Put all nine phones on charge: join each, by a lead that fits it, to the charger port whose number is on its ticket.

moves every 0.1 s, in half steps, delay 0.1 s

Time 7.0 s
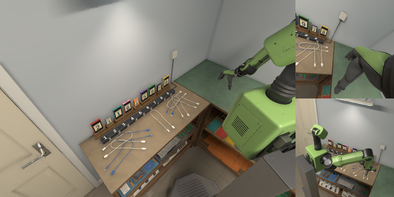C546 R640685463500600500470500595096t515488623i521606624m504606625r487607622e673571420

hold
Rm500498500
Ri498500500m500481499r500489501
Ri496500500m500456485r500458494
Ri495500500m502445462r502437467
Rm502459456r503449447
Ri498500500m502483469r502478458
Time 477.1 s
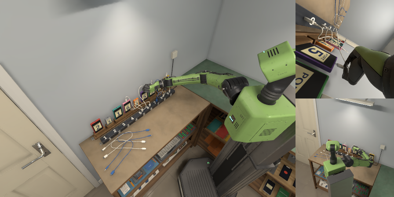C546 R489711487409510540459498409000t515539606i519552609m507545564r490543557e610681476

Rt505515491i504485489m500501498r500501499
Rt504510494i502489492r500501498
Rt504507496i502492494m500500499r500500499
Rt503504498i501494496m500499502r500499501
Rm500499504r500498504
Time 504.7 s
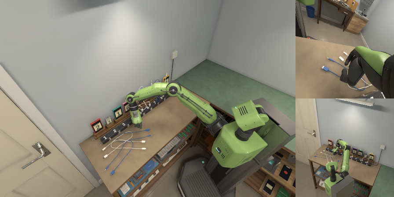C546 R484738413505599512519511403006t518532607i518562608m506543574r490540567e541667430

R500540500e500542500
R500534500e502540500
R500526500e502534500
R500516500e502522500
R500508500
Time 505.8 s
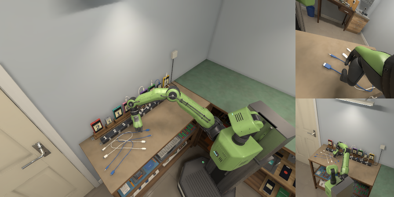C546 R485750413506599511519510402006t518532607i518562608m506543574r490540567e541676430

R504518502
hold
hold
hold
hold
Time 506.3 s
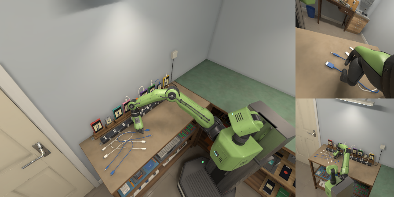C546 R486754413507599510520509402006t518532607i518562608m506543574r490540567e541678431

hold
R515516506492500501500
R526530513484502500500
R528534513487502495500
R521526508495500492500
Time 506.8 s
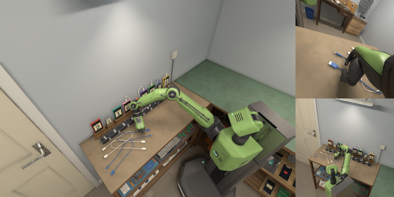C546 R489757415507600504519502402006t518532607i518562608m506543574r490540567e542680436

R512522501
R508518499500500498500
R504514500
R502508500
hold
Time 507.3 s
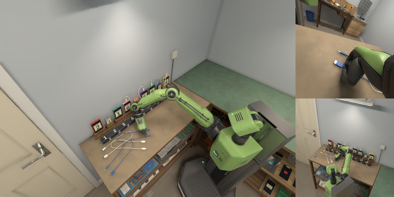C546 R492762415510599503519501402006t518532607i518562608m506543574r490540567e542682438

R500500500
Rt500505500i500495500
hold
Ri500495500
Ri501495500
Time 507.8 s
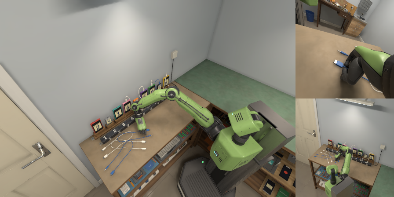C546 R492762415510599503519501402000t518537607i518558608m506543574r490540567e542683438

Ri501495500
Rt500501500i501495500
Rt500502500
Rt500502498i500495498r500500499
Rt501504497i501495497m500500498r500500498
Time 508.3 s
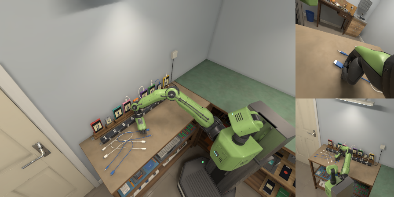C546 R492762415510599503519501402000t518538607i519553609m506543574r490540566e542683438

Ri501495497m500500497r500500497
R500498500
R500492500t500505498i500495497m500500498
R500480500500500498500i501494497r500501499
R500470498t500506497i501494496m500500498r500501498
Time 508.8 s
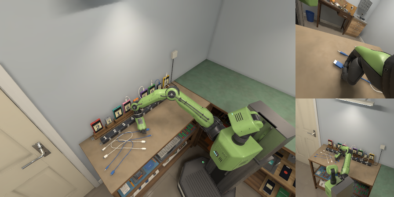C546 R492761415510599503519501402000t518538606i519552608m507543571r490540564e542682438

R500464498500500496500
R500462500t501508496i502492495
R500470500
R502486500500500498500t501509495m500500499r500500499
R502496500t501510495i502491494
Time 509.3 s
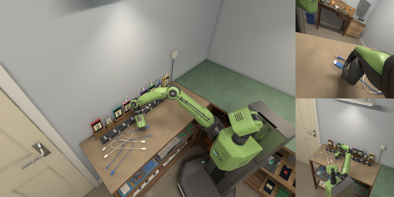C546 R492753415512599502519500402000t518538606i519551608m507544570r490541562e543680437

hold
Rt501511494i502490493m500500499r500500499
hold
Rt501512493i502488492m500500498
hold
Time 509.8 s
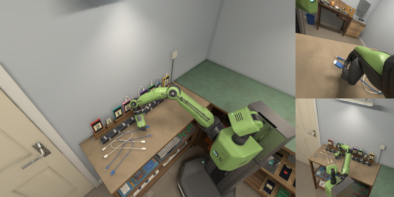C546 R492753415513599502519500402000t518538606i520552608m507544568r490541560e543680437

Rt501513492i502487491r500501499
hold
R502496500498498500500t502515491i503486490
R516476498492492499500
R532452499484484498500t502516490i503485489m500501499r500500499
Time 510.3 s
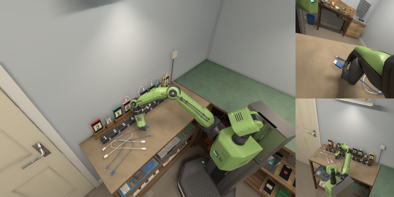C546 R493752415513599501521498402000t518538606i519551608m507544567r490542559e544679438

R552424498475474497500
R566404501470468497500
R572394500468462501500t503517489i504484488m500500499r500500499
R573398502470460503500
R561418503478466504500t503519488i504483487m500500499
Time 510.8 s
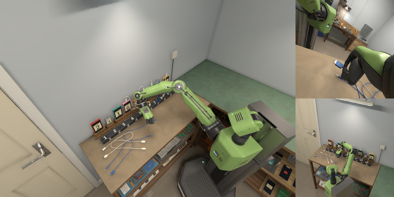C546 R508728414515597481548476415000t518538606i519551608m507544565r490542558e555673446

R545442503486476502500
R524470501492486501500t503520487i505482486m500500499r500501499
R510490501t503520486i505481485
hold
Rt503521485i505480484m500500499r500500499
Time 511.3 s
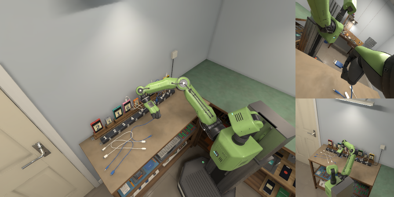C546 R514720414516596476558471423000t518538607i519552608m507544564r490543557e559671448

hold
hold
hold
hold
B500500494
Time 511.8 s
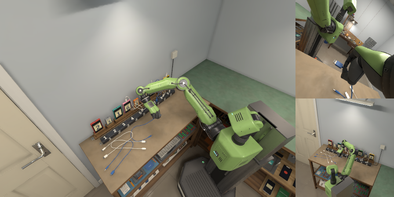C546 R514721414516596476557471423000t518538607i519552609m507544563r490543556e559671448

B500500484
B500500471
B500500459
B500500448
R500498502 B500500439
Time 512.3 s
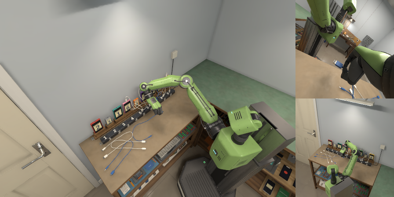C546 R521721427513596474549471418000t518538607i519552609m507544563r490543556e569671456

R500498502500502500500 B500500431
R502500501 B500500424
B500500420
B500500418
B500500417
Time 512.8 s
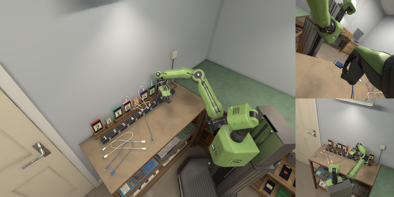C546 R543721456506596471524471408000t518538607i519552609m507544563r490543556e597671471

B500500418
B500500420
B500500426
B500500432
B500500441
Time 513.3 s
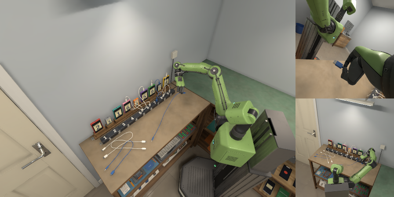C546 R572720478498596471498471404000t518538607i519551609m507544563r490543556e628671478

B500500450
R499500499 B500500461
B500500473
B500500486
R497500497
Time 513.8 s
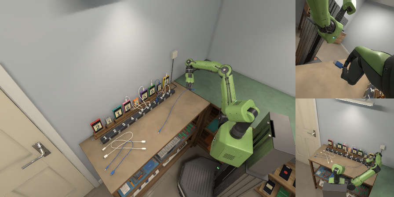C546 R588720486494596471486471405000t518538607i519551609m507544563r490543556e643671478

hold
R498500499500498500500
hold
hold
E502499
E519495
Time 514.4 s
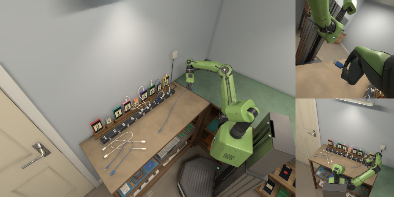C546 R587721485494596472487471405000t518538607i519551609m507544563r490543556e643671478

E549487
E582479
E605473
E608472
E589477
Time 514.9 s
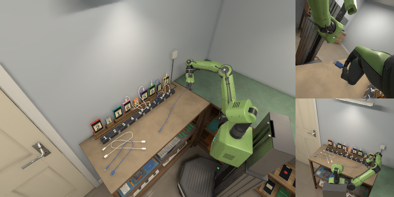C546 R587721485494596472487471405000t518538607i519551609m507544563r490543556e643671478

hold
hold
hold
hold
hold
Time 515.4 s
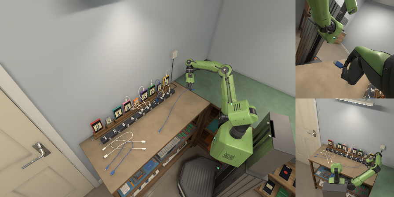C546 R587721485494596472487471405000t518538607i519551609m507544563r490543556e643671478

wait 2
B500500501
B500500508
B500500520
B500500534
R497500497 B500500547
B500500558
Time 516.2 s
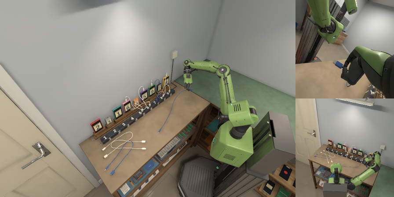C546 R581721483495596471492471405000t518538607i519551609m507544563r490543556e637671478

B500500566
B500500573
R498500498 B500500578
B500500581
B500500581
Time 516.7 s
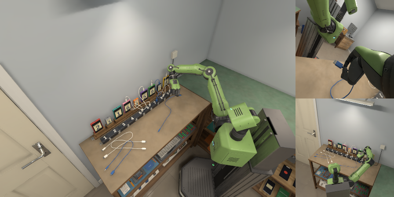C546 R551721463503596471517471406000t518538607i519551609m507544563r490543556e603671473

B500500579
B500500575
R500500500500500500500 B500500569
B500500560
B500500550
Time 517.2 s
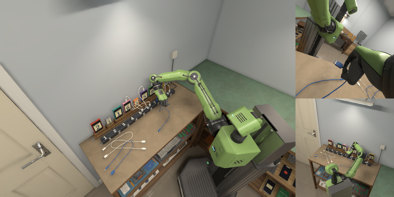C546 R529721439510596473540471413000t518538607i519551609m507544563r490543556e579671463

R502498501 B500500538
B500500526
B500500512
R501498503
hold
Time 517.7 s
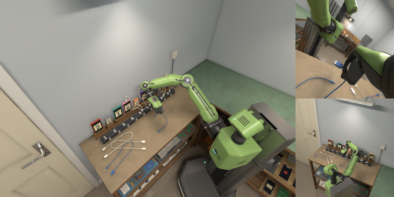C546 R520721425514596475550471418000t518538607i519551609m507544563r490543556e567671455

hold
hold
hold
R493490502494508510500
R483482506488520521500
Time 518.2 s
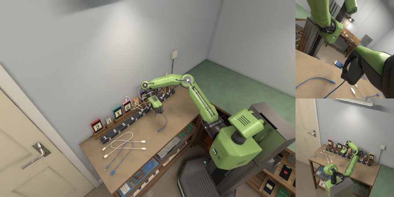C546 R520720426514596474550471418000t518538607i519551609m507544563r490543556e568671455

R470476510480532531500
R454474512474540535500
R440480511468546537500
R427486510467548535500
R417496504471548532500
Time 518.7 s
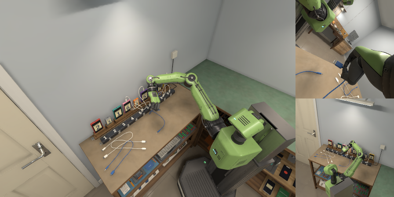C546 R509715427480589458534466412000t518538607i519551608m507544563r490543556e578679466

R413502498476550529500
R413506492484548526500
R418510490489546524500
R424512490496544522500
R431514490498542521500
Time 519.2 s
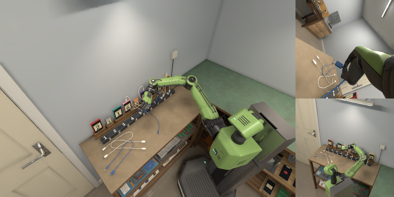C546 R487715427443571459506454412000t518538607i519551608m507544563r490543556e581691473

R437516491504540519500
R445518492508540518500
R453518495512540518500
R460520497512538518500
R470522501515538517500
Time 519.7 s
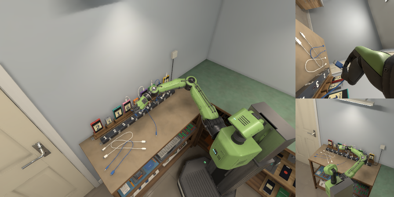C546 R471718426422561486482456412000t518538607i519551608m507544563r490543556e581692474

R476522506518538514500
R482522508523538513500
R492524510525536512500
R499528513528536511500
R504530517531536510500
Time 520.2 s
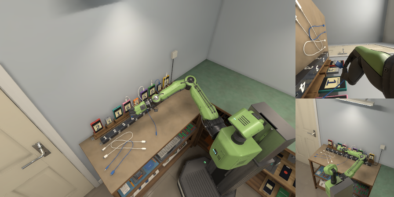C546 R465724430416548526456468416000t518538607i519551608m507544563r490543556e578688471

R511530521533534509500
R516530525534534507500
R517540534536538506500
R511550543538538502500
R501552541532530500500
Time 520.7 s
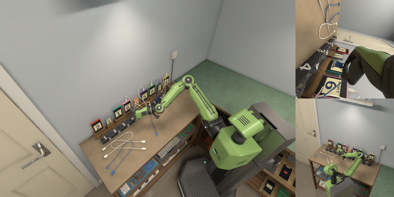C546 R469731437426532559435486426000t518538607i519551608m507544563r490543556e572683466

R493546536520520497500
R491530522510510497500
hold
hold
R502502501
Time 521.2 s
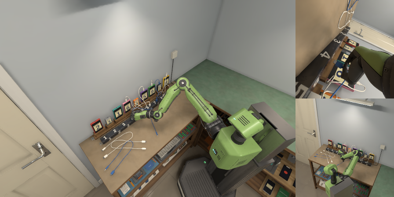C546 R468739445437521575424499436000t518538607i519551608m507544563r490543556e563680458

hold
hold
hold
hold
R499502502
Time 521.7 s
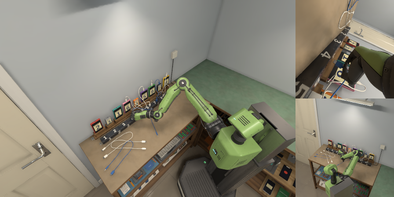C546 R468740445437522575424499436000t518538607i519551608m507544563r490543556e563680458

R500506506501500498500
R500510506
R500510504501502498500
R499510502
R500508500
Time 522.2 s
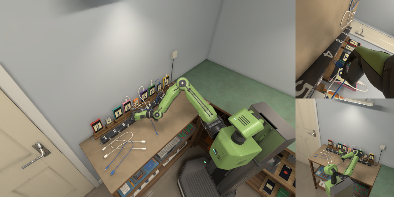C546 R468741446438522575423500436000t518538607i519551608m507544563r490543556e563681458

R501506496
R505506491
R508506490501498498500
R508506490
R505506493
